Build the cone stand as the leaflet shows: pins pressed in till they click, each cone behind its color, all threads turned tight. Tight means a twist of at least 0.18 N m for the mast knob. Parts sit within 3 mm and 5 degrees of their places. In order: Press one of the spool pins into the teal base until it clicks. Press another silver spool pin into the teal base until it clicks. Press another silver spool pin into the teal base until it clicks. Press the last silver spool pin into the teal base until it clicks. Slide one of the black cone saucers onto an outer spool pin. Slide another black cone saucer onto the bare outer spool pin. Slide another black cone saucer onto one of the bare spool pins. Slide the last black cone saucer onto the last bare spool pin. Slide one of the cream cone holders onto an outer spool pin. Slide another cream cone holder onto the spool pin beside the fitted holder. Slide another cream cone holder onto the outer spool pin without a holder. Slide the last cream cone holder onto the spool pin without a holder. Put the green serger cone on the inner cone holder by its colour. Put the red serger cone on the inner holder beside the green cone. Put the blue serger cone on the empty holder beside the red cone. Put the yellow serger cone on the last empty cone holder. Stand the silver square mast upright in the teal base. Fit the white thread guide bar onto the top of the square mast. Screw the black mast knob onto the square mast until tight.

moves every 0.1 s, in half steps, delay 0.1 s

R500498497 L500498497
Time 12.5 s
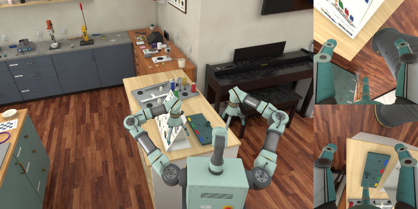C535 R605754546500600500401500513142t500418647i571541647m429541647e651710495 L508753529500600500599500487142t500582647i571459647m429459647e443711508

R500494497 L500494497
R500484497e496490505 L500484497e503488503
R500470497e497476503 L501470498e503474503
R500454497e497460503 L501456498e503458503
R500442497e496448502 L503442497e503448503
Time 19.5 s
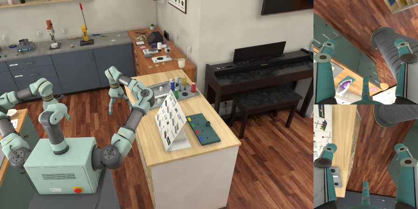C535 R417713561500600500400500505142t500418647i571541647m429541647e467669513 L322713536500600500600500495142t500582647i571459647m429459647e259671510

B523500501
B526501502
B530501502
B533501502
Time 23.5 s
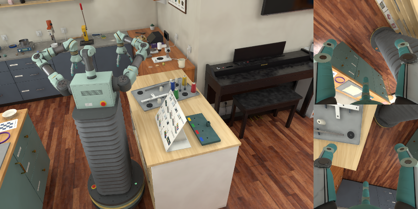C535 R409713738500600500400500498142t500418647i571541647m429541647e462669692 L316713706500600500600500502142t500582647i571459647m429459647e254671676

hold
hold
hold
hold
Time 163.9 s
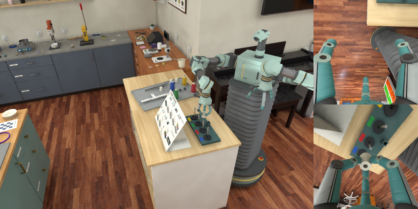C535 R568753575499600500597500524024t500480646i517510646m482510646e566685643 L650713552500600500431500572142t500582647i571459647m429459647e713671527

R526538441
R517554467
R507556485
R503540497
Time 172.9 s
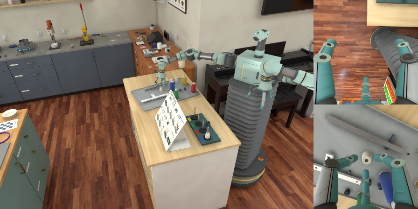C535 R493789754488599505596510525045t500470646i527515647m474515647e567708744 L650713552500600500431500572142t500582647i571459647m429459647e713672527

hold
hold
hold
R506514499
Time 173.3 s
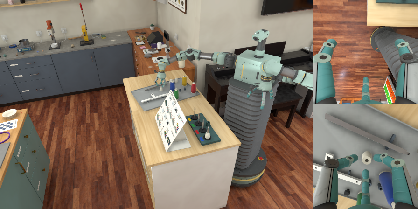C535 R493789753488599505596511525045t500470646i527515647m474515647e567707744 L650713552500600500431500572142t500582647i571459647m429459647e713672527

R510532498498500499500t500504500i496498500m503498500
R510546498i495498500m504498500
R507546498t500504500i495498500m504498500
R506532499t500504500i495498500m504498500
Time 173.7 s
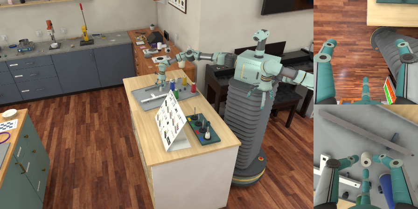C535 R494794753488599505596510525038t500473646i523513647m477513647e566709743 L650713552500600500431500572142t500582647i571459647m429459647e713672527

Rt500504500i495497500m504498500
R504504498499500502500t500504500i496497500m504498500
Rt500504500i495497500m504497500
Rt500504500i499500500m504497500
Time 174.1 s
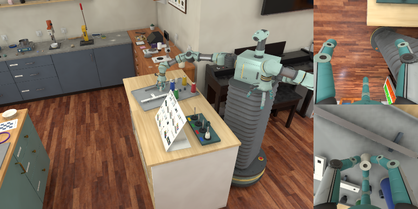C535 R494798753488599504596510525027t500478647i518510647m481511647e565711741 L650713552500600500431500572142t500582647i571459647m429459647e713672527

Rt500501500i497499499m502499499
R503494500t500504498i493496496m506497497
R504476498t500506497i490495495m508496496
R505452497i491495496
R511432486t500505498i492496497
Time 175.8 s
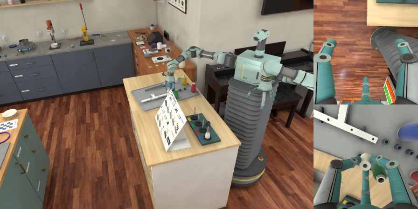C535 R513777711488599504596511525025t500479646i517510647m482510646e574705752 L650713552500600500431500572142t500582647i571459647m429459647e713672527

R560472371
R562470372t500505498i493495497m507497497e456480438
R562470372e454478431
R562470372e453474422
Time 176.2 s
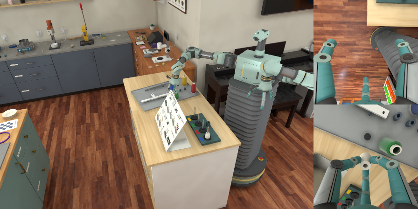C535 R522773690488599504596511525024t500479646i517510647m482510646e568704745 L650713552500600500431500572142t500582647i571459647m429459647e713671527

R562472372
R562472372
R562470372
R560470371
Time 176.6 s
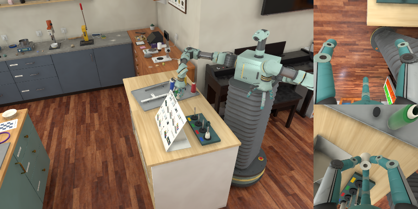C535 R531769669488599504596511525025t500479646i517509647m482511646e561700733 L650713552500600500431500572142t500582647i571459647m429459647e713672527

R560470371
R562470372
R562472372
R562472372e479478368
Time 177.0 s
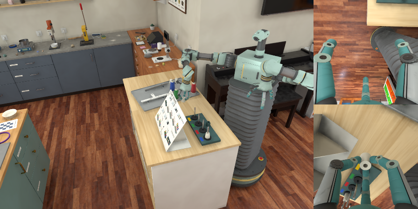C535 R540765648488599504596511525025t500479646i517509647m482511646e554697715 L650713552500600500431500572142t500582647i571459647m429459647e713671527

R562472372
R562470372
R562472372
R560472371
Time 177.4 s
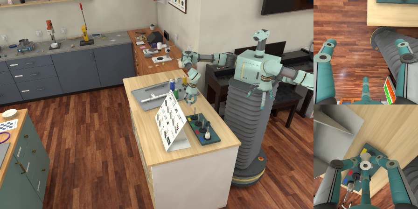C535 R549761628488599505596511525025t500479646i517509647m482511646e551693695 L650713552500600500431500572142t500582647i571459647m429459647e713671527

R560472373
R560472373
R559472375
R555476382
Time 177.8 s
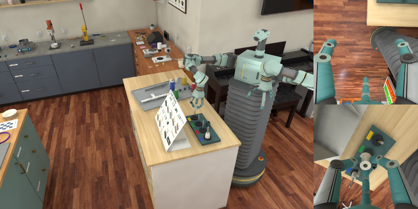C535 R558757607488599505596510525025t500479646i517509647m482511646e553691674 L650713552500600500431500572142t500582647i571459647m429459647e713671527

R551484394
R539506418
R529528443
R515544469
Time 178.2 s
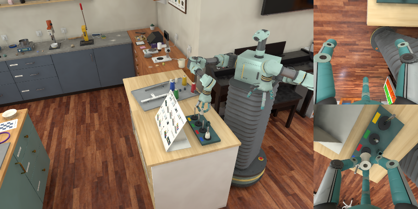C535 R566754589488599505596510525025t500479646i517509647m482511646e559689655 L650713552500600500431500572142t500582647i571459647m429459647e713671527

R509548486i492496496m506495497
R503536497
R502520501
hold
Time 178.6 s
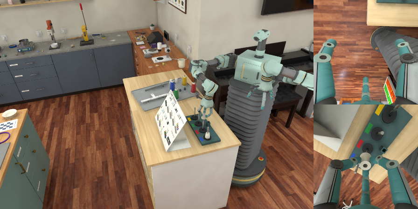C535 R568761584488599505596510525024t500479646i517509646m482510646e560694651 L650713552500600500431500572142t500582647i571459647m429459647e713671527

hold
hold
R501500506498500496500
R499504507495500491500
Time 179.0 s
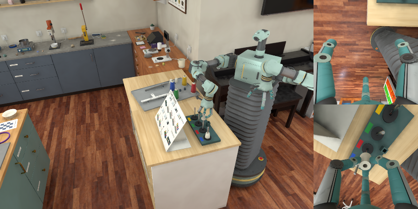C535 R568763584488599504596511525024t500479646i517509646m482510646e560695651 L650713552500600500431500572142t500582647i571459647m429459647e713671527

R499506507495500491500
R501508506496500492500t500506497i494496497m507497497
R502506504
hold
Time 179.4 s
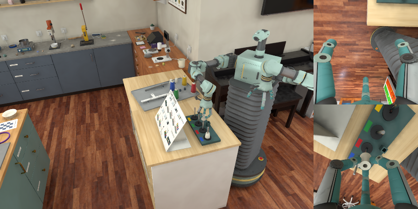C535 R568764585493600502597506525024t500479646i517510646m482510646e559697653 L650713552500600500431500572142t500582647i571459647m429459647e713671527

hold
hold
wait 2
R502504504
R502512504
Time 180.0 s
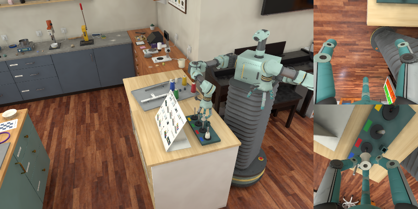C535 R568764585493600502597506525024t500479646i517510646m482510646e559698653 L650713552500600500431500572142t500582647i571459647m429459647e713671527

R500526503
R500540503
R502556501
R502568501
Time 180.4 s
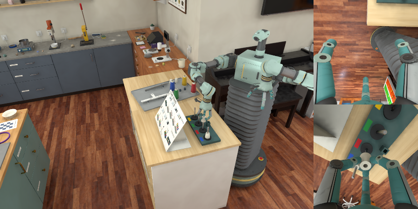C535 R568769585493600502597506525024t500479646i517510646m482510646e559700653 L650713552500600500431500572142t500582647i571459647m429459647e713671527

R500576503
R500578503
R500574503
R500566503
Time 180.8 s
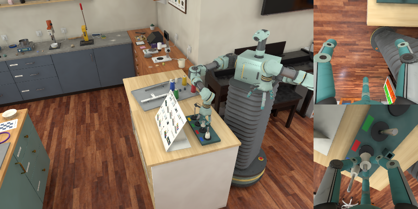C535 R568781585494600502597506525024t500479646i517509646m482510646e559707652 L650713552500600500431500572142t500582647i571459647m429459647e713671527

R500550503
R500536503t500504499i495497498m505497498
R500520503t500501499i498499499m502499499
Rt500499500i501500500m499500500
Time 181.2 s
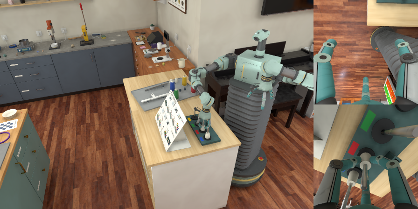C535 R568790585494600502597506525025t500479646i518510646m482511646e560714652 L650713552500600500431500572142t500582647i571459647m429459647e713671527

Rt500498500i502501500m498501500
Rt500497500i503502500m497502500
Rt500496500i504502500m496502500
Rt500494500i507504500m494504500
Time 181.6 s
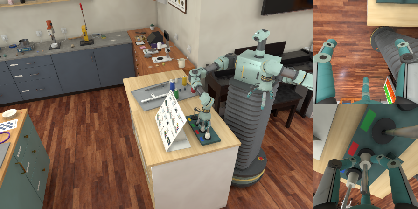C535 R568791585493600502597506525031t500476646i520511647m480512646e560714652 L650713552500600500431500572142t500582647i571459647m429459647e713671527

Rt500495500m495503500
Ri504503500
hold
Rt500499500
hold
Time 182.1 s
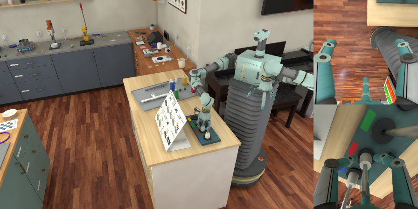C535 R568791585493600502597506525044t500470646i527515647m474515646e560715652 L650713552500600500431500572142t500582647i571459647m429459647e713671527

hold
hold
R502498501
hold
R503498500
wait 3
R500474503
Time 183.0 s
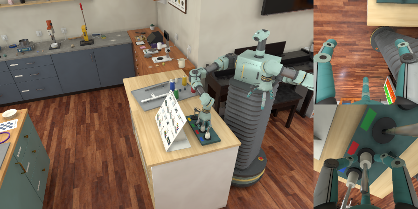C535 R568791585493600502597506525044t500470646i527515647m474515646e560715651 L650713552500600500431500572142t500582647i571459647m429459647e713671527

R502448504
R499412507
R500388513
R496372527
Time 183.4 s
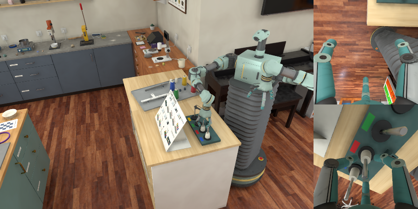C535 R568782585493600502597506525044t500470646i527515647m474515646e559711652 L650713552500600500431500572142t500582647i571459647m429459647e713671527

R493370546
R487380572
R482396594
R477420613
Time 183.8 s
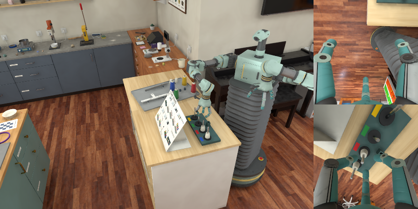C535 R566763592493600502597506525045t500470646i527515647m474515646e557698659 L650713552500600500431500572142t500582647i571459647m429459647e713671527

R473444628
R471466636
R471482642501500498500
R470492644
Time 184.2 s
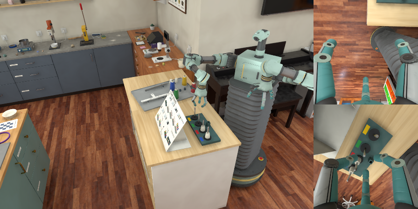C535 R562754612493600501597506525045t500470646i527515647m474515646e552691678 L650713552500600500431500572142t500582647i571459647m429459647e713671527

R471496645
R471498645
R470498644501500498500
R470498644
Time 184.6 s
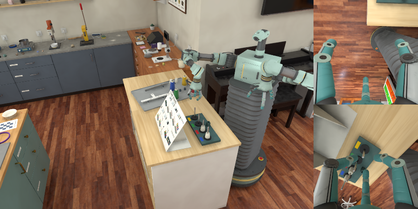C535 R557754635494600501597506525045t500470646i527515647m474515646e552691701 L650713552500600500431500572142t500582647i571459647m429459647e713671527

R471498642
R471498642
R471498642
R473498643
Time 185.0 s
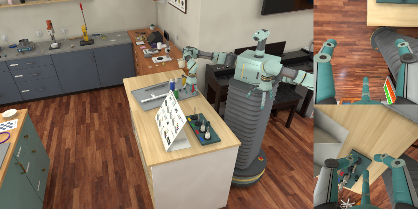C535 R552753658494600501597505525045t500470646i527515647m474515646e557694725 L650713552500600500431500572142t500582647i571459647m429459647e713671527

R473498643
R474498642
R471496642
R471496642503500500500
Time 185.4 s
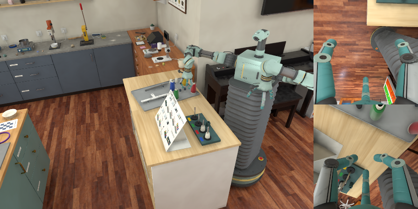C535 R547754681494600501597505525045t500470646i527515647m474515646e568700745 L650713552500600500431500572142t500582647i571459647m429459647e713671527

R471496642
R472498640e573542568
R472498640501500498500e570536560
R472498640e566530552
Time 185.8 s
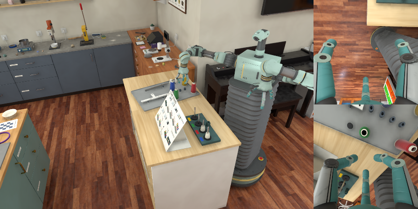C535 R541753703495600502597505525045t500470646i527515647m474515646e581706759 L650713552500600500431500572142t500582647i571459647m429459647e713671527

R473498643e561524542
R473496643
R473496643
R471498642
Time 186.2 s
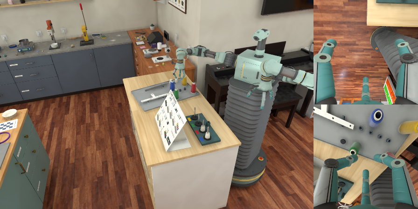C535 R536753726496600501597504525045t500470646i527515647m474515646e592711767 L650713552500600500431500572142t500582647i571459647m429459647e713671527

R471498642
R471496642e526492516
R471496642e515492510
R473500643503500500500e505492504
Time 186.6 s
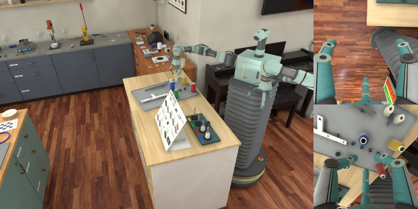C535 R531754749496600502597504525045t500470646i527515647m474515646e598710771 L650713552500600500431500572142t500582647i571459647m429459647e713671527

R474504642e496488499
R474518639e485494493
R474534632
R477554616
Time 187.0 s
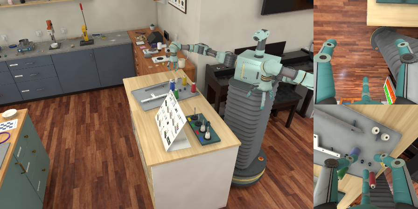C535 R526755771496600502597503525045t500470646i527515647m474515646e599709772 L650713552500600500431500572142t500582647i571459647m429459647e713672527

R481572596
R486588574
R490598556
R494606536e472540480
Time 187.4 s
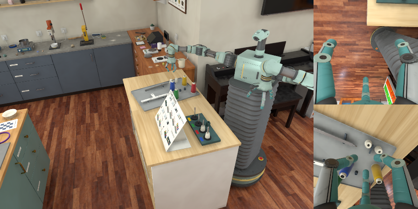C535 R523768787497600502597503525045t500470646i527515647m474515646e594710769 L650713552500600500431500572142t500582647i571459647m429459647e713672527

R498606522
R500594510
R502574504
R502544501
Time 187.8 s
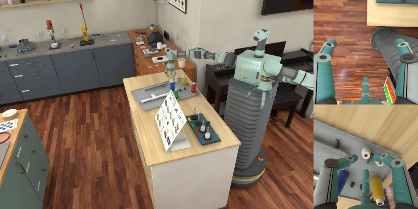C535 R522784790496600503597503525045t500470646i527515647m474515646e591716766 L650713552500600500431500572142t500582647i571459647m429459647e713672527

R503520500
hold
hold
hold
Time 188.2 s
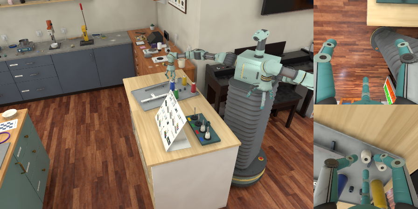C535 R522789791496600503597503525045t500470646i527515647m474515646e590718765 L650713552500600500431500572142t500582647i571459647m429459647e713672527

hold
hold
R504496498
R505496497
hold
R507496498
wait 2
